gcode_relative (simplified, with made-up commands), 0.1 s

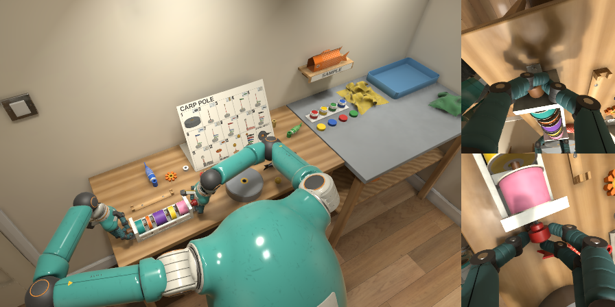R 419 43 46, 36 13 -92, 91 -29 31, 17, tips 0 -19 145, 12 21 147, -12 9 144. L 433 318 47, -3 -35 -94, 95 -30 8, 2, tips 0 12 145, 12 6 141, -12 -20 146. Base. Camera -314 307 1151, 59 -34 -73, -49 -87 0

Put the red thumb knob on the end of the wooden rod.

T1 G91 G1 X0.2 Y1.3 Z0.2 A0.0 B3.7 C-0.1 S2.2
T2 G91 G1 X0.0 Y0.0 Z0.0 A0.0 B0.0 C0.0 S0.0
